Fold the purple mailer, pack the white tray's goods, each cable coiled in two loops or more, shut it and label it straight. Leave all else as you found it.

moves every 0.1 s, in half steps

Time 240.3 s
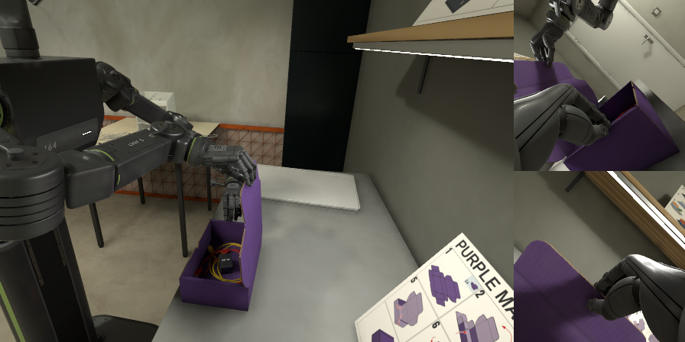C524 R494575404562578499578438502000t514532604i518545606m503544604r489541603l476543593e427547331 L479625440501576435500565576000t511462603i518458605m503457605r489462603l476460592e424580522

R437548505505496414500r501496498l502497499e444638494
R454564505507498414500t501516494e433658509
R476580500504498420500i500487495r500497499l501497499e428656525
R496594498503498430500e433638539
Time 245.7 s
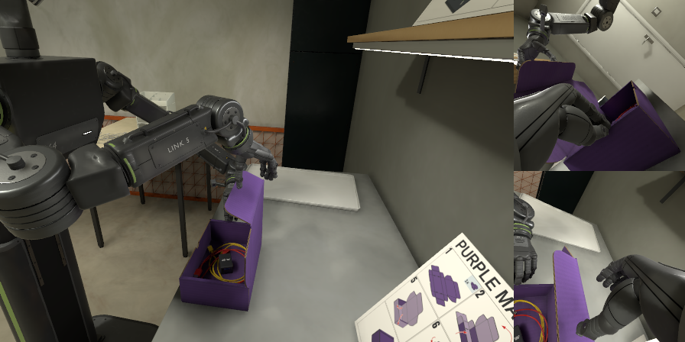C524 R498576406501600509570493571062t513502605i518576605m503576606r489577602l477578591e429549335 L479625440501576435500565576000t511463604i518459605m503457605r489462603l476460592e424580522

R505514514482412473500
R505516512482414473500
R503524510484424477500
R503534508487440481500
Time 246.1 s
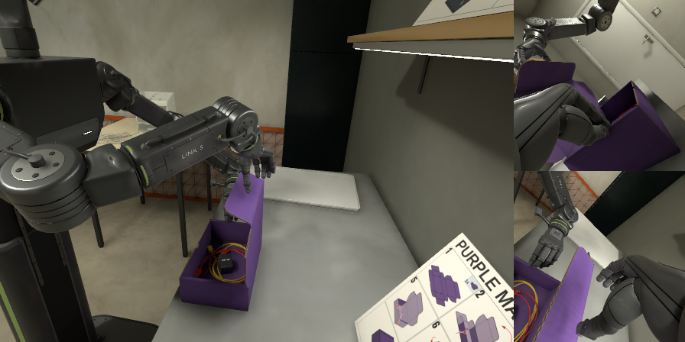C524 R499578409513599502529494595062t513502605i518576605m503576606r489577602l477578591e431550340 L479625440501576435500565576000t511463604i518459605m503457605r489462603l476460592e424580522

R502542504491460487500
R500546500e501514510
R500544498e498514504
R500538498e496512500
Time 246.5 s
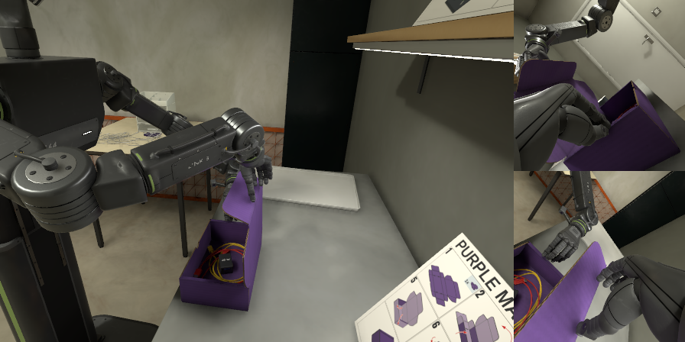C524 R499585409518598501512496599062t512502605i518577605m503576606r489577602l477578591e432552343 L479625440501576435500565576000t511463604i518459605m503457605r489462603l476460592e424580522

R500530496
hold
R502522496
Rt502501500
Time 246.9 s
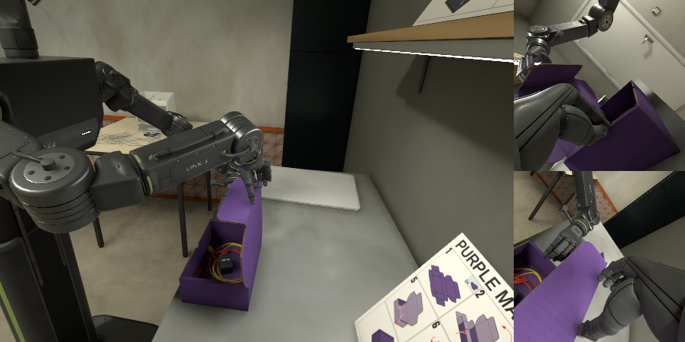C524 R499586410519598502512496599063t511502604i517578605m503576606r489577602l477578591e432553343 L479625440502576435500565576000t511463604i518459605m503457605r489462603l476460592e424580522

Rt503501500i501498500
hold
Rt504501501i501498501
L500510496
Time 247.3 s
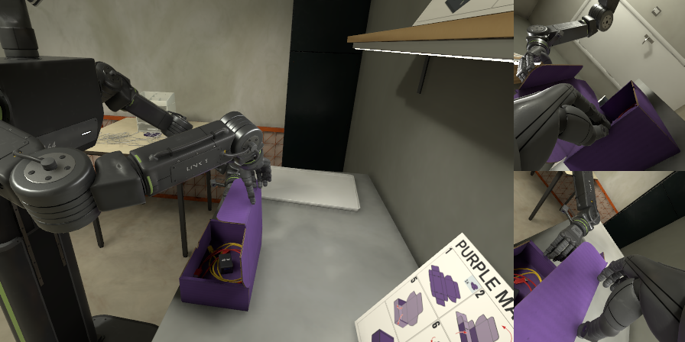C524 R499586410519598501512496599063t511501604i517577605m503576606r489577602l477578591e432553343 L479625440502576435500565576000t511463604i518459605m503457605r489462603l476460592e424580522

Ri501498501 L505480508506498504500
Rt504502501 L518446527509496509500
Rt505502500i501497500 L544422557521486518500
L570412584532476527500m500502498r500496500l501496500
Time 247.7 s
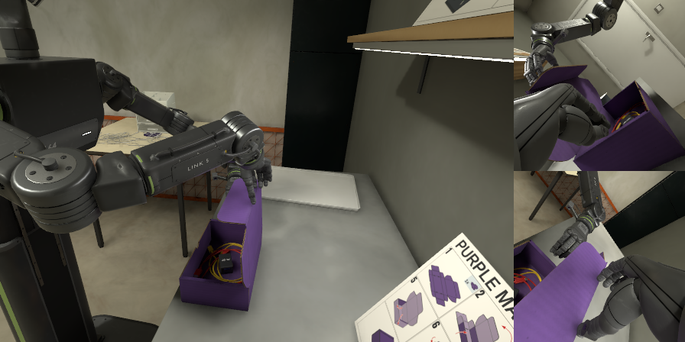C524 R499586410518598501512497599063t511502605i518578605m503576606r489577602l477578591e432552343 L482619444500579439496561579000t511464604i518459605m503459606r489462603l476460592e425575526

L594416589538470531500t502493497
L610420579536466533500t502495499i500503499
L627424544528468526500t502497499i500502499m500501499
Rt505503501i500496501 L632432504518470521500t502498499
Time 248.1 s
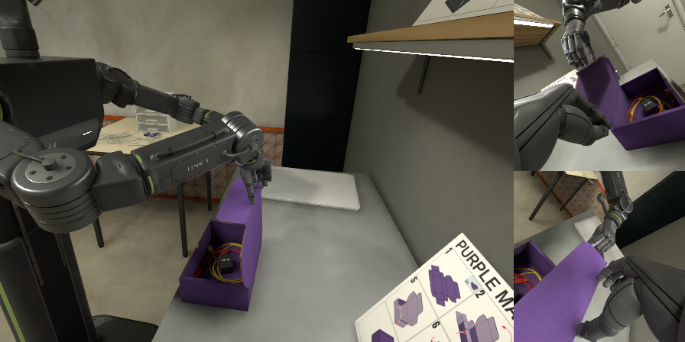C524 R499586410518598501512497599063t512501604i518577605m503576606r489577602l477578591e432553343 L498607457494589455473542586000t511464604i518459605m503458605r489458603l477457592e432562528

L598452457511476517500i500501500
L548476425505480512500
L489498431500484502500
Rt505503501 L445512452495486492500t501498499
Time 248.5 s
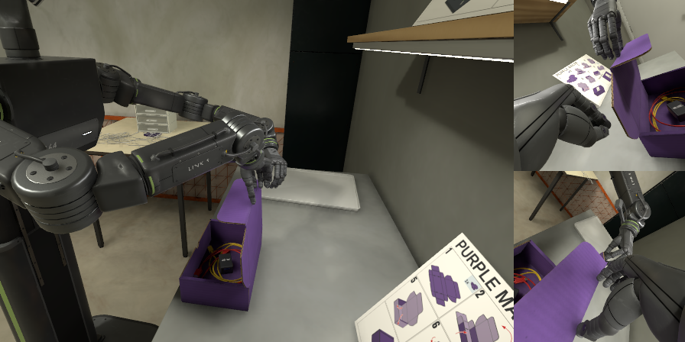C524 R499586410518598501511497599063t512501604i518578605m503576606r489577602l477578591e432552343 L509602450492590458460536584000t511464603i518458605m503458605r489458603l477456592e440559521

L422522464488492477500
Ri499495501 L417532464481498464500
Rt505504501 L426538448475502456500
L439542435473498454500
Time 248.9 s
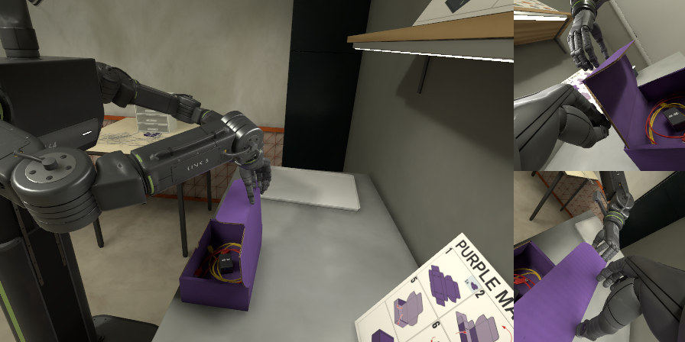C524 R499586410518598501511497599063t513501605i518577606m503576606r489577602l477578591e432553343 L497605444508586450464549579000t511465603i518459605m503458605r489458603l477456592e431564529

Rt502504500i499498500 L457540427471482460500
Rt501508500i499496500m500498499 L474538424470460468500
Rt501514500i499493500m500497499 L491530427474440478500
L507522434479428484500
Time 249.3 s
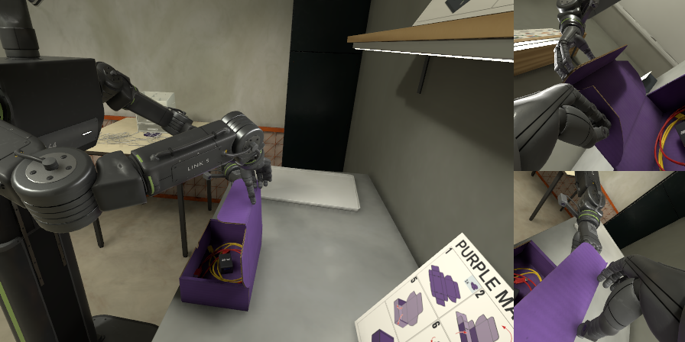C524 R499586410518598501511497599062t511502604i517577605m503574605r489577602l477578591e432553343 L493610432533574441464568564000t511465603i518459605m503460604r489458603l477456592e422578526

Rt502510500i501494500m500500501 L520512441485420487500
Rt503507501i501495501 L528508448491420491500
Rt503505501i501496501 L523504464494440494500
Rt503504501m500501500 L511504483498470498500
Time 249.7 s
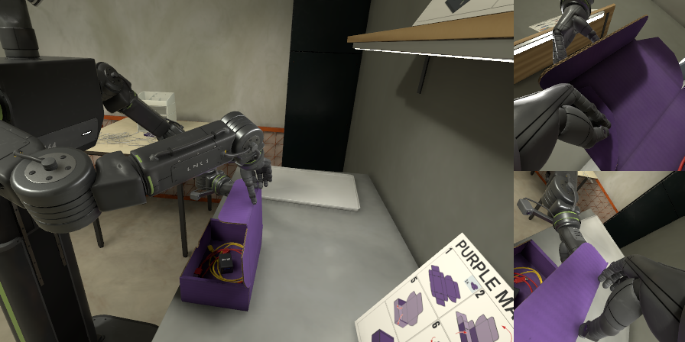C524 R499586409519598501512497599062t509502604i516578605m503574606r489577602l477578591e432553343 L497611424559567455447574540000t511465603i518459605m503459604r490460602l477456592e420588517

R500520498t503503500i502497500 L493504510502514502500
Rt504502500 L477504534506552504500
Rm500501499 L473500560511576509500r500498500
R500514496t503505501i502495501m500498500r500492500l500494501 L478496579517586513500e496448558
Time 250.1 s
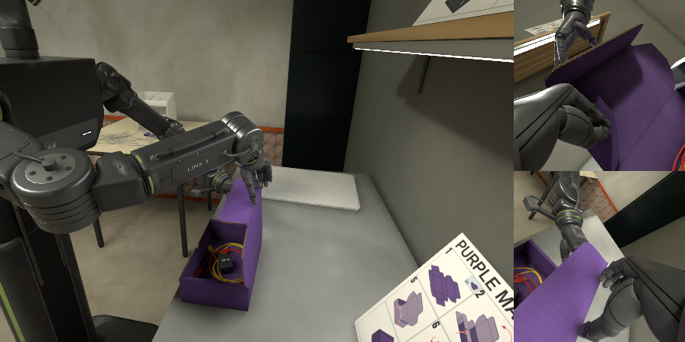C524 R499586409519598501512497599062t510502604i516578605m503575605r489577602l477578591e432552343 L494611427550569447453573550000t511465603i518459605m503459604r489458602l477456592e419585522

R501488490502502502500t503517501i501489501m500494500l500493501 L501484588523580516500e523436544
R504460476508506505500t504529497i501482500m500491499l500494500 L519472594531566518500t501498499i501500500l499499500e544422533
R509454434521518510500t504536493i500478498m500490498 L507438593535548519500t500507501i501491502m500492502r499491502l498492502
R510458388535532515500t503530490i500480496m501486498r500494500l499495499 L482402585539532517500t500523502i501475503m499476503r499481502l497481502
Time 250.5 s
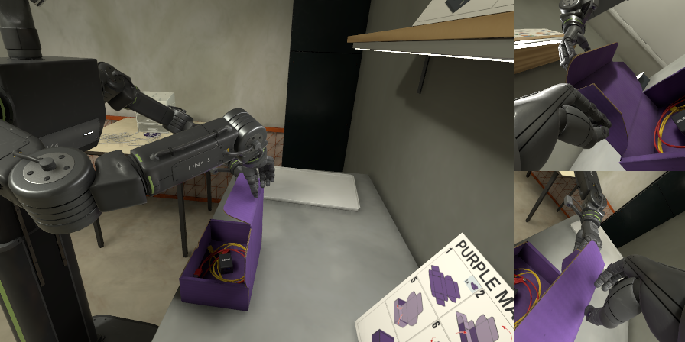C524 R501582406516599504515493599023t513528602i517561605m503566604r490569603l477569592e431551340 L495608441522579443472561574000t511466603i519458606m503457605r489456602l476454592e423573529

R509476352545542519500t502520491i500483496m501486498r500488500l500490499 L474370554543528513500t500533501i502465501m500468500r499472501l500471499
R513488334548546522500t498485506i501504502m500501502r500498500l500499500 L483354517547530512500t500527500i500472499r501474499l501476497
R515502331548546524500t498484508i500504503m499501502r500497499l500497500 L506346478551536510500t501515499i499483498m501486498r501483498l501485497
R516518337546542524500t498487507i500501503m499498502r500494500l500495500 L524354450554538508500i499490497l502494498
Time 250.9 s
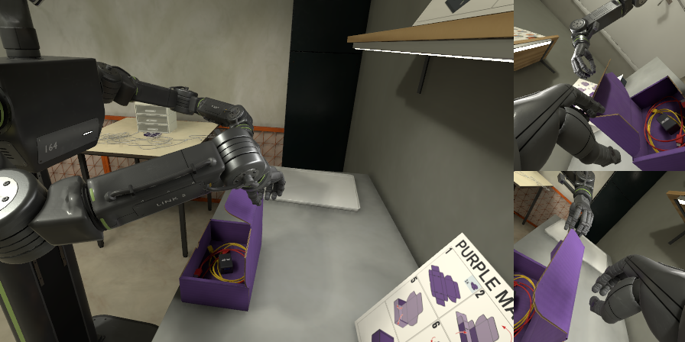C524 R502579383508596526539473588014t513531603i518555605m503560605r489563602l477564592e423556328 L491587447509592461483540590058t512497605i519428608m503426605r489425603l476425591e430555533

R507550354535534519500t500499502i500497501m500495500r500495500l500496500e461528465 L529392414548536502500i499492498l501497499
R495582375523524514500t500503501i500494500m500495500r500495500l500495500 L523438381539530493500i500494498l501499500
R486608391513516509500t500505500i500493499m500495500r500494500l500495500 L515480353531524486500t500499500i499496498
R481616406t500505500i500493500m500495500l500495500 L511506334526522480500i500496498
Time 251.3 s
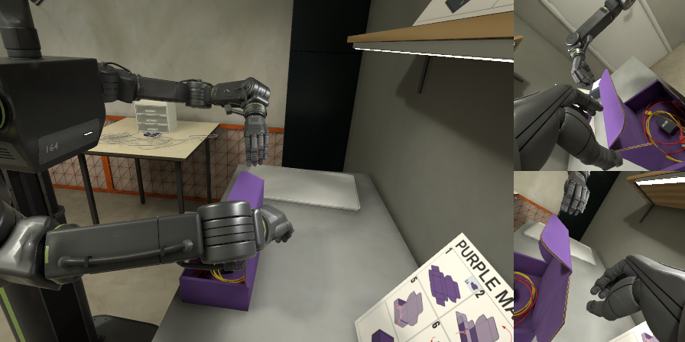C524 R503589362505591541555464575008t513530605i518549606m503553605r489555602l477557592e416561324 L496575431505598483500517598062t512499604i518424608m503423605r489423602l477422591e447547516

R483590435504506502500t500505500i500494500m500495500r500494500l500495500 L511522326522520478500i500496498
Rt500505500i500494500m500495500r500494500l500495500 L511528332520518477500i500496498
Rm500495500r500494500l500495500 L505520378513514481500i500497498
R496506498m500494500r500494500l500495500 L499512430i500497498
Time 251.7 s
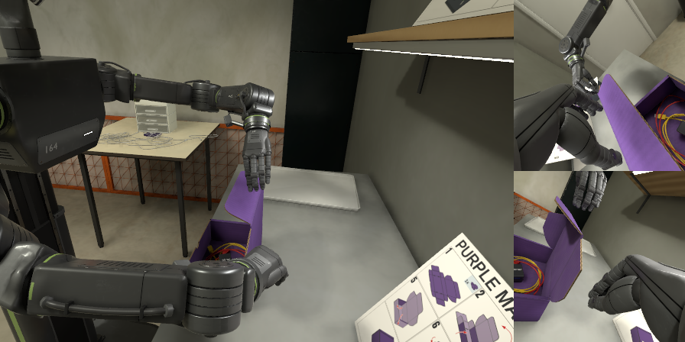C524 R502601354505590543557463573000t512535605i518544606m503547606r489548603l477551592e415565324 L498578405514599494512505599062t512498604i517424608m503423605r489423602l477422591e457545493

Rt500504499i500497499m500498500r500494500l500494500 Li500497498
Rt501506498i500496499m500500499l500494500 Li500496498
Rt501505498m500501499 L498500502i500496498
Rt501505498 Li500496498
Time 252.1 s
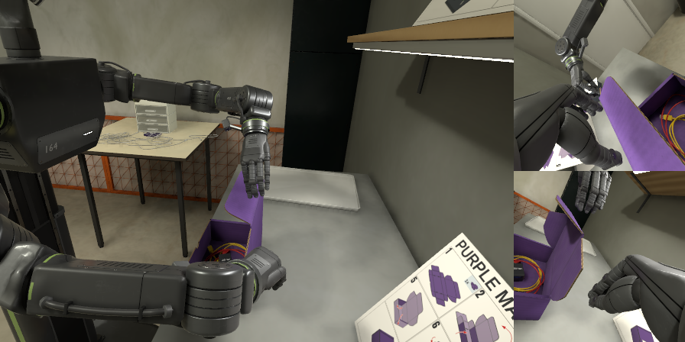C524 R502601354505591542558463573000t512537605i518544606m503545605r489542603l477544592e415565324 L498579402517598494513504599062t512498604i517424608m503423605r489423602l477422591e457545490

R498498502 Li501496498
Rt501505498m500499500 Li501496498
Li500496498
Ri499496499 L496498502i500497498
Rt501505499 Li500497498
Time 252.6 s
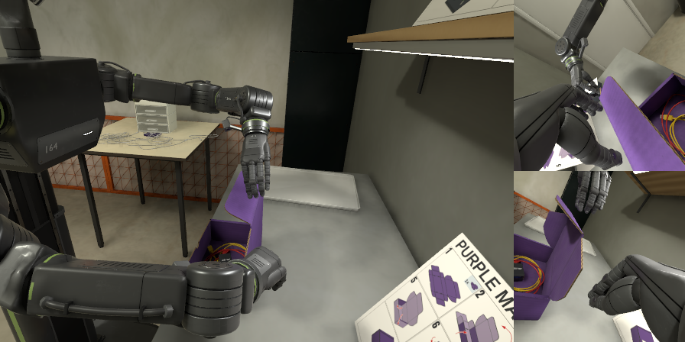C524 R502601354505591542558463573000t512536604i518543606m503544605r489542603l477543592e415565324 L498579402517598494513504599061t512498604i517424608m503423605r489423602l477422591e457545490

Li500497498
Li500496498
Rt501505499 Li500496498
Rt501504499 Li500496498
Li501496498
Ri500497499 Li501496498
Li500497498
Rt501504498i500498499 Li500497498
Li500497498
Li500496498
Rt501505498 Li500496498
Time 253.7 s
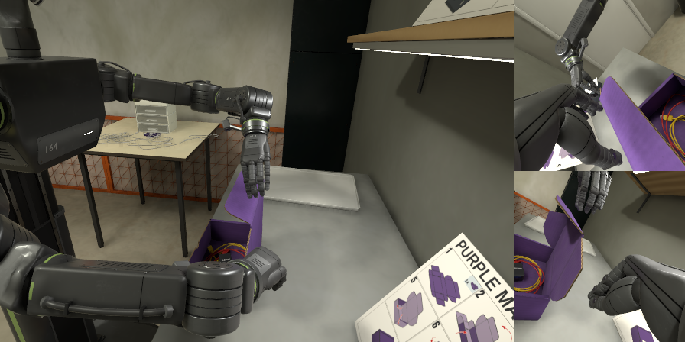C524 R502601354505591542558463573000t511535604i518541605m503544605r489542603l477543592e415565324 L498579402517598494513504599062t512498604i517424608m503423605r489423602l477422591e457545490

Rt501506498i500499499 Li500496498
L498500502i500496498
L500516502i501496498
L504534502i501496498
L504542502i500497498
L502540502i500497498
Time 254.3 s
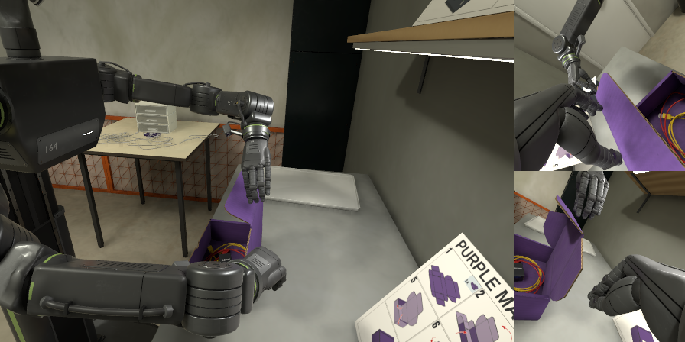C524 R502601354505591542558463573000t511535604i518541605m503544605r489542603l477543592e415565324 L499583402517598494514504599062t512498604i518424608m503423605r489423602l477422591e457547489

Rt501505498 L500532502i500497498
L498530502i500496498
L498524502i501494498
Li501496498
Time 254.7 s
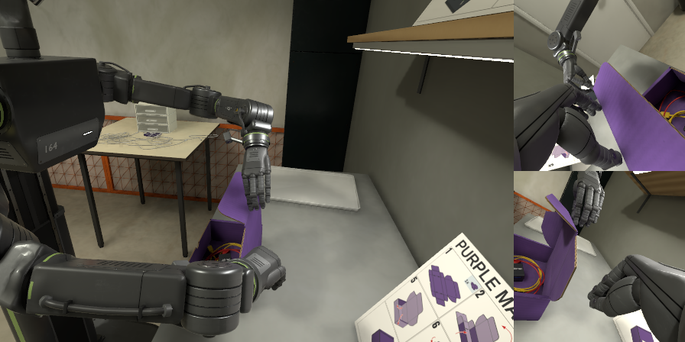C524 R501601354505591542557463573000t511535604i518541605m503544605r489542603l477543592e415565325 L499587402517598493513505599063t512498604i517422607m503423605r489423602l477422591e457549489

Li501500498
Lt501492501i501495499m500502500
Lt501484500i501500500m500504500
Lt501483499i501504501m500505500
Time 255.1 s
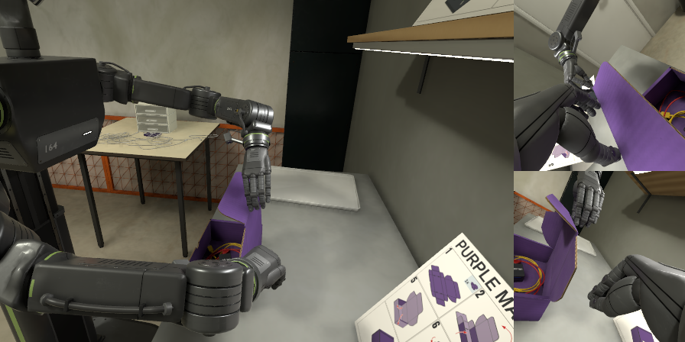C524 R502601354505591542557463573000t511535604i518541605m503544605r489542603l477543592e415565325 L499587402517598492513506599057t512491605i516417606m503425605r489423602l477422591e456549490

L498510498t501491499i501506501m500502500
Lt500513500i501503498m500496500
hold
Ri501500500 Li501500497m500497500
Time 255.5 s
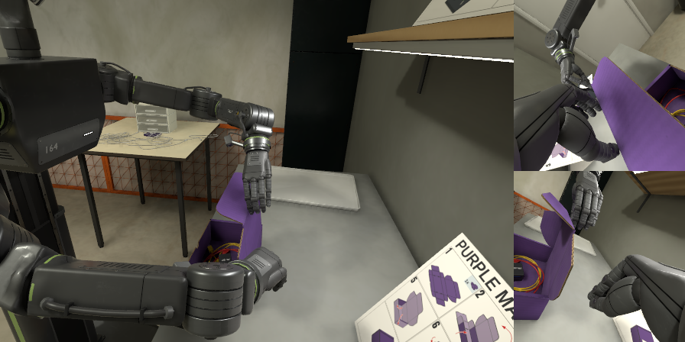C524 R502601353505591542558463573000t511535604i518541605m503544605r489542603l477543592e415565324 L499589402517598494513504599056t513493605i517424605m503424605r489423602l477422591e456550489

hold
Rt501504498
L496488502
Ri499500500 L492468503
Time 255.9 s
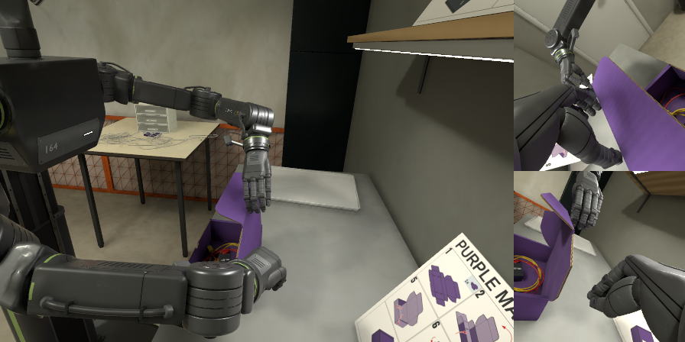C524 R502601354505591542558463573000t511536604i519541605m503544605r489542603l477543592e415565324 L499588402517598494513504599061t513497605i518424604m503424605r489423602l477422591e457549489

Rt501504499 L488460503i500500501
L484470503
L486490503
L490510503i500500501
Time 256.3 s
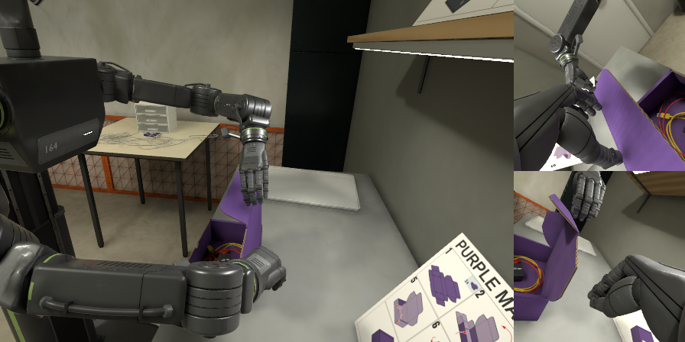C524 R502601354505591542558463573000t511536604i518542606m503544605r489542603l477543592e415565324 L497584402517598494513504599061t513498605i518424605m503424605r489423602l477422591e457547490

Rt501504499 L494522504
L496528502
L496526502
L498522502i500501500
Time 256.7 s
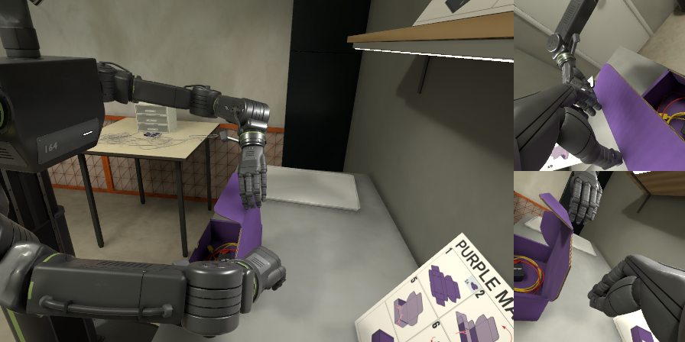C524 R501601354505591542557463573000t511536604i518542606m503544605r489542603l477543592e415565325 L497586402517598494513504599062t513498604i517422605m503424605r489423602l477422591e456549491

Ri500498499
hold
Li501502500
Li501503501
hold
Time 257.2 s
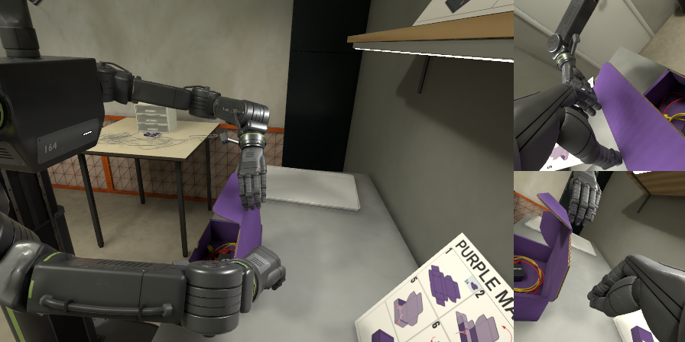C524 R501601354505591542557463573000t511536604i519541605m503544605r489542603l477543592e415565325 L497587402517598492514506599062t512498604i517422605m503424605r489423602l477422591e456550491

L498500500
L496476500
L488460499i501504500
L478454502
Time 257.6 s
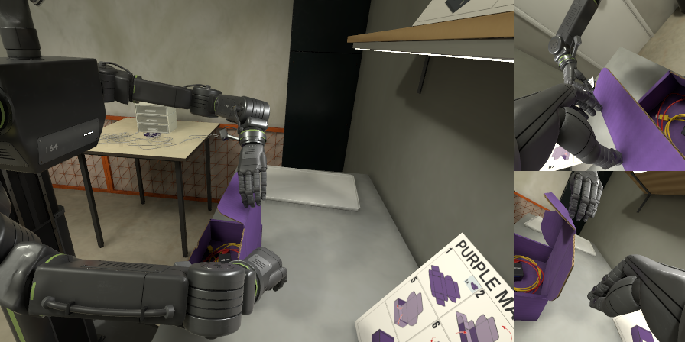C524 R502601354505591542558463573000t511536604i519541605m503544605r489542603l477543592e415565325 L496584402517598494513504599061t513498604i518426606m503424605r489423602l477422591e456548491

Ri500501500 L471466506i500500499
L477490506i499498500
L488508503
L496520502
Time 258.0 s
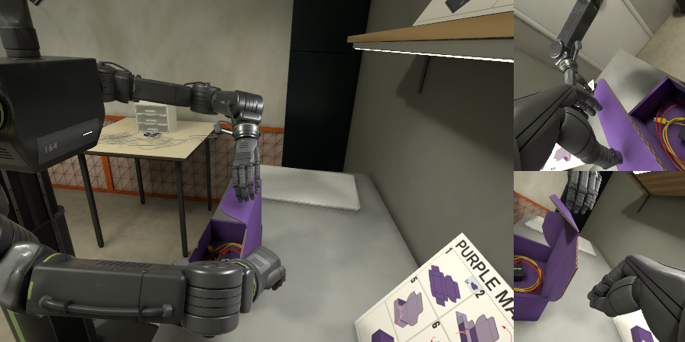C524 R502601354505591542558463573000t511536604i518541605m503544605r489542603l477543592e415565324 L493582402517598494513504599061t513498604i517424605m503424605r489423602l477422591e456547493

L498524500i500499500
Rt501504498 L500522502
L500522502
L502522502
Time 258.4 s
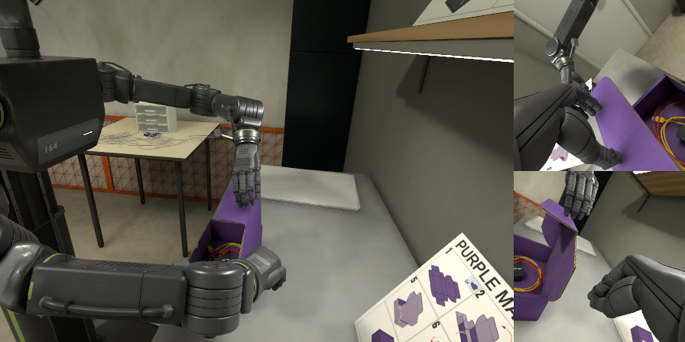C524 R502601354505591542558463573000t511536603i518541605m503544605r489542603l477543592e415565325 L493585402517598494513503599062t513498604i517423605m503424605r489423602l477422591e456548493

L502520500
hold
hold
hold
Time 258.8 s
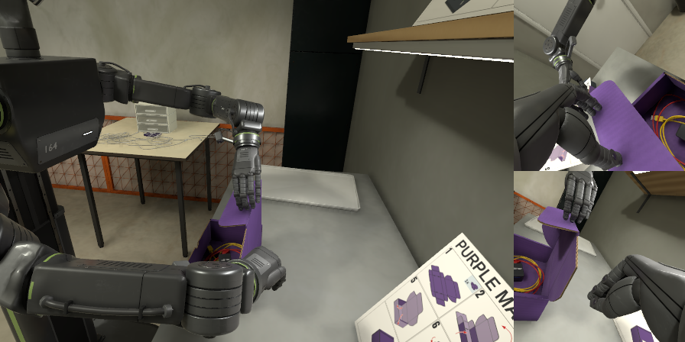C524 R502601354505591542558463573000t511536603i518541605m503544605r489542603l477543592e415565325 L494587402517598495513503599063t512499604i517423605m503424605r489423602l477422591e456549492

hold
L502504502499500510500
L504504502500500520500
L506504502500502528500
L506506502500502530500
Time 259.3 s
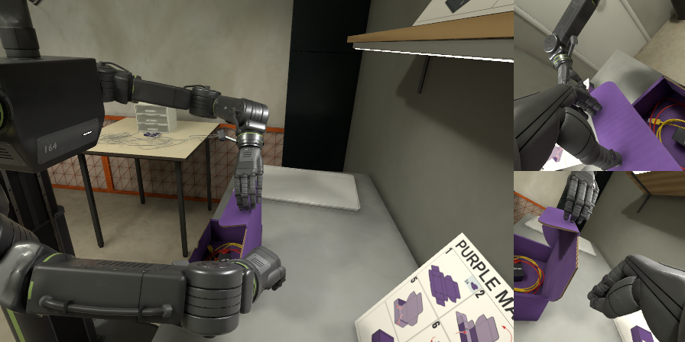C524 R502601354505591542558463573000t511536603i518541605m503544605r489542603l477543592e415565325 L494587402509599495513503599063t512499604i517423605m503423605r489423602l477422591e457549490

L506506502500502532500t502498501
L506508502500502532500
L506508502499502534500
L504510502500502532500t502498500
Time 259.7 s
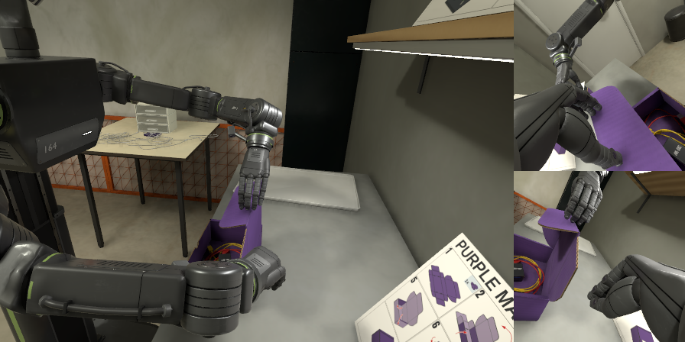C524 R501601354505591542558463573000t511536603i518541605m503544605r489542603l477543592e415565325 L494586402492600496514505599062t512499605i517423605m504423605r489423602l477422591e457549484

L504510502500500524500t502498500
Le501496482
Lm499500501
Lm498500501
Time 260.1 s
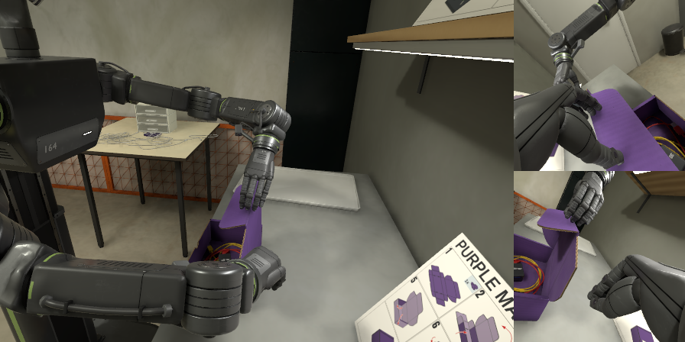C524 R502601354505591542557463573000t511536603i518541605m503544605r489542603l477543592e415565325 L495586402482598496514506599062t514498605i517423605m504423605r489423602l477422591e458548481

hold
Lt499498500
R498500506500500502500
R493502536500504506500
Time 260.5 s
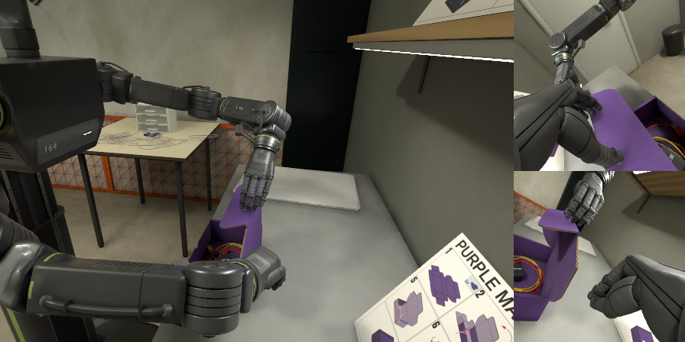C524 R501601354505591542558463573000t511536603i519541605m503544605r489542603l477543592e415565325 L495586402482598496513507599062t514498605i517423605m503423605r489423602l477422591e458548481

R481504565501510508500 Lm499500502
R455506569502514502500e443526464 Lt498499500
R430512557505514490500e414530445
R416522548510508475500
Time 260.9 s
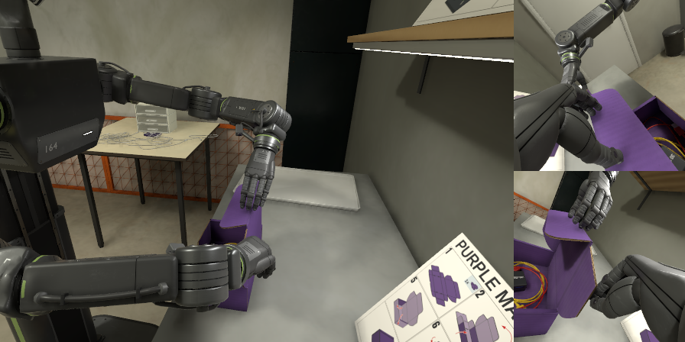C524 R496602363507591542562464569000t511536603i519542605m503544605r489542603l477543592e407569320 L495586402482598495513507599061t514497605i517423605m503423605r489423602l477422591e458548481

R418534550515504461500t501505499i500499499r500497500l500499500 Lt497500500
R433546561520498449500t502515494i499494497m501497498r500500499l500501500 L498510502
R451554570522498444500t504527487i499487494m501494497
R470554580524514446500t506531482i498485492m501492496r500502500l500501500
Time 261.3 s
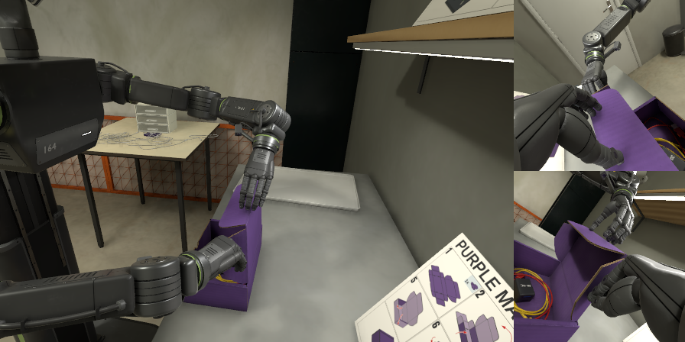C524 R486608372528582550551443564000t509539603i517538604m504545605r489541602l477544592e392579317 L494586402482598495513507599062t514498605i517423605m503424605r489423602l477422591e458548481

R486548583525536456500 Lt496499500
R504538577523558466500 Lm499499501
R523526568518574475500 Lm499498501
R536516555511584483500t506519490i500491496m500493497e484544555
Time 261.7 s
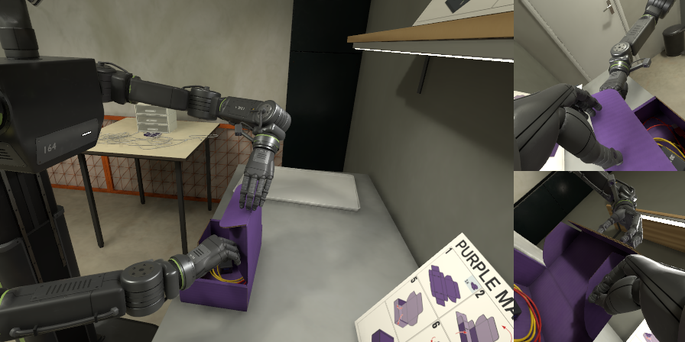C524 R487614384557567548551426544000t509543602i517537604m504546606r489542602l477544592e382594328 L494586402482598495513507599062t512498605i517423605m503424605r489423602l477422591e458548481

R543506545509586487500t505510495i501496499m499495498e513522541
R532504528505564492500t504502499i502500500m499498499
R515502513500534496500t503498500i503502500m500499499
R489500491498486500500
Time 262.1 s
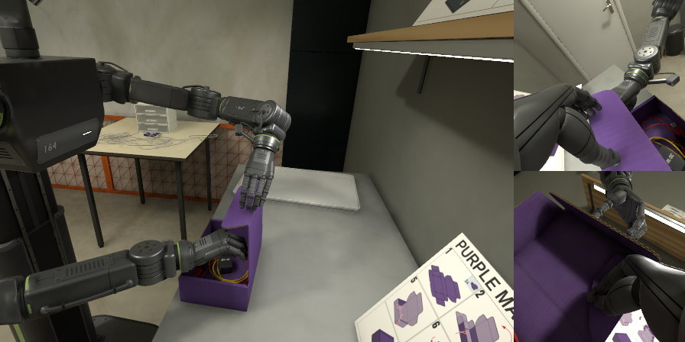C524 R492614388574562526558421520000t510539602i519538604m503545605r489542602l477544592e383597333 L495586402482598496513507599061t510497605i517423605m502422606r489423602l477422591e458548480

R466500471496448506500e468506494 Lt501501500m501500500
R454498446491422511500e476492476 Lm501501500
R455494428487412517500i501503501 L498504502t502498500i500503500m500502500r500503500l500502501
R477484412482420521500 L500480502501500492500t501493500i500508500m500508500r500508500l500508501e503480508
